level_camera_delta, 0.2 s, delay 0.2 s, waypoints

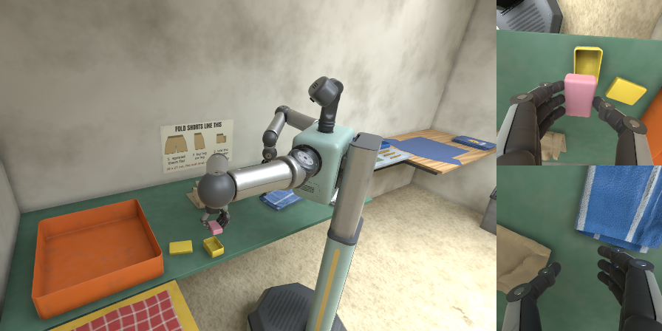R 111 737 1299, -15 99 9, 85 17 -50, 57, tips 0 -38 145, 23 37 147, 0 37 147, -23 36 147. L -98 713 934, -7 99 13, -85 1 -52, 41, tips 0 29 145, 23 -29 147, 0 -29 147, -23 -29 146. Base. Camera 830, 3 42 91, 100 -7 0

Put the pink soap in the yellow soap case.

R500500500501500501501t500500500i500500500m500501500r500500500 L501513487500500500485t500485495i500510498m500510498r500509498 B500500500
